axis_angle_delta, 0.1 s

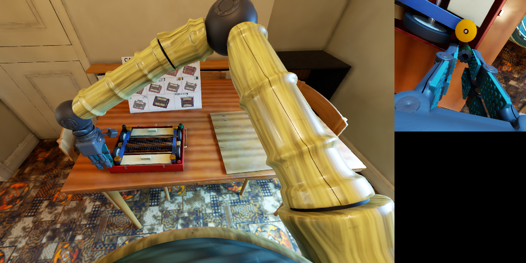R 554 289 843, 0 2 -100, -100 -6 0, 17. Base. Head -8 44. Camera 131 -12 1375, 71 -11 -70, -15 -99 0

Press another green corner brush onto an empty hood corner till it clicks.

position: 0.0 0.0 0.0; gripper: 2.8
base: 0.0 0.0 0.0
